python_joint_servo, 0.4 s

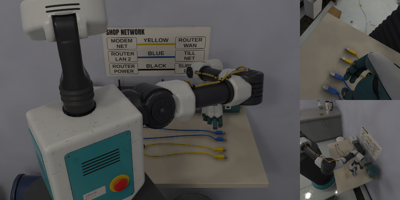R joints -19 79 87 88 -93 -143, 228 -615 82, 12 -25 -96, -77 58 -25, 15, tips 15 31 124, 23 60 125, 6 62 125, -10 40 66, -21 39 60. Torso joints 444. Base. Camera -593 157 994, 70 -40 -59, -51 -86 -2
arm.servo_j([-0.329, 1.386, 1.527, 1.532, -1.624, -2.500])
arm.gripper.move(0.015)
arm.move_thumb(0.015, 0.031, 0.124)
arm.move_index(0.023, 0.060, 0.125)
arm.move_middle(0.006, 0.062, 0.125)
arm.move_ring(-0.010, 0.040, 0.066)
arm.move_little(-0.021, 0.039, 0.060)
torso.move(0.444)
base.move(0.000, 0.000, 0.000)

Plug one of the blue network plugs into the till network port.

arm.servo_j([-0.392, 1.430, 1.531, 1.574, -1.572, -2.511])
arm.gripper.move(0.000)
arm.move_thumb(0.017, 0.045, 0.119)
arm.move_index(0.022, 0.053, 0.123)
arm.move_middle(0.006, 0.054, 0.123)
arm.move_ring(-0.010, 0.040, 0.064)
arm.move_little(-0.021, 0.039, 0.058)
